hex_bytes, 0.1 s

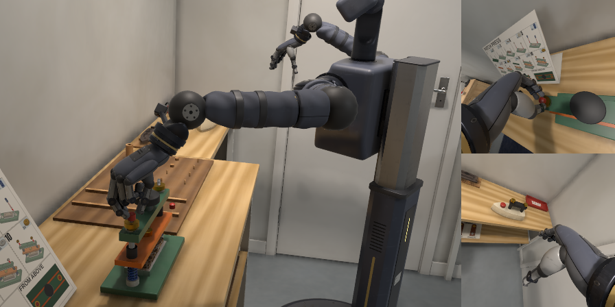R 238 341 2043, 0 100 0, -77 0 63, 96, tips 15 -12 123, 21 106 124, 4 106 125, -13 107 122, -28 104 102. L -167 433 869, 0 100 0, 90 0 43, 13, tips 15 -31 125, 24 -59 125, 6 -61 126, -10 -41 61, -22 -40 56. Base. Camera 621, 2 33 94, 100 -6 0

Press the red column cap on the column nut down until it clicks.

800800800800800800000800800800800800800800800800800800800800800800813800741800800800B6B7FF84A8008007A67FF8007AA7F37FC7FC81D800800800800800800
